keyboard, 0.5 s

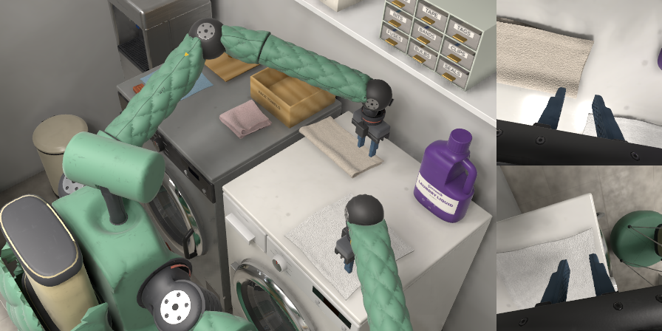R 243 1298 853, 0 100 0, -81 0 -58, 30. L 331 1307 1272, 0 100 0, 57 0 -82, 40. Base. Camera 2265, -2 73 68, 100 2 0

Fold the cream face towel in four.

L> a1 f73 w26
